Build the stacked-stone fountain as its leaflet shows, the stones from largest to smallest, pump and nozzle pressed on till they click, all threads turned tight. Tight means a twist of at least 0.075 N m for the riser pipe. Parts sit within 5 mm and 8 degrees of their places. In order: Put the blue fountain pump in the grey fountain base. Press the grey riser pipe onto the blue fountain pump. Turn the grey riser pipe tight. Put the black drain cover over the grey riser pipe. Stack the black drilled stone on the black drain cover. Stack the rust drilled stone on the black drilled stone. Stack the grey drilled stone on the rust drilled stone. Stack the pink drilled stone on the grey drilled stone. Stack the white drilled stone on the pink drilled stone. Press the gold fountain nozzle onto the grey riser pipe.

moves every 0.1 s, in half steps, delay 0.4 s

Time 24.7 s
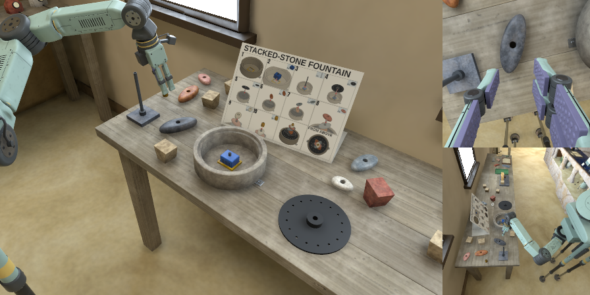C541 R449642496513599511567499426039e351600491

R440506545489458506500
R462512527493472504500
R483510514497486503500
R494504506
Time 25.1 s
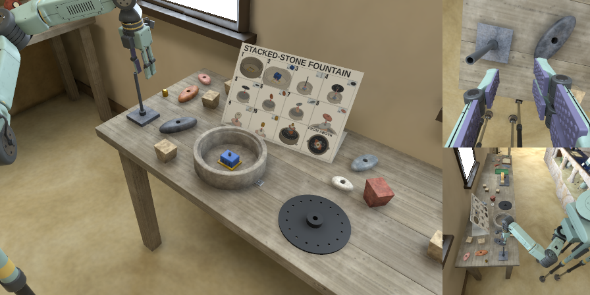C541 R432637509502600505592500462039e343597489

R499502501500500500500
R500500500
hold
hold
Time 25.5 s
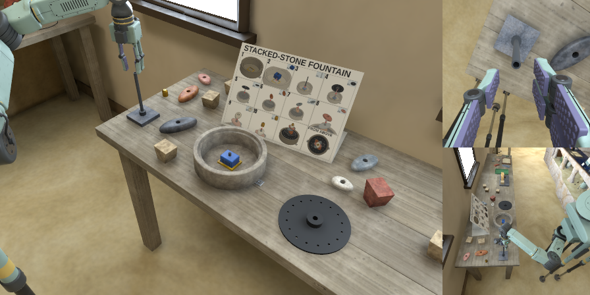C541 R425639515500600500598500479039e340597488

R501500499
hold
hold
hold
R501516507
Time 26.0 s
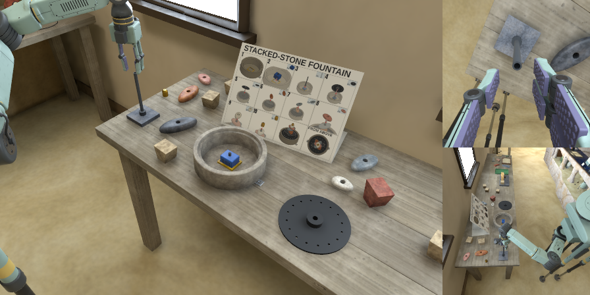C541 R424639515500600500598500479039e340597488

R503534514
R503550511500502500500
R501552504
R500546500
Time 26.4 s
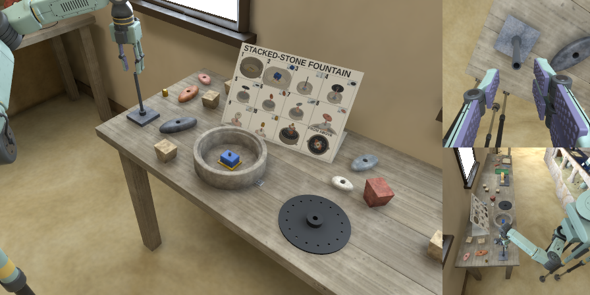C541 R425641516500600500598500479039e341598489

R499532501
R497516500
R500504500
hold
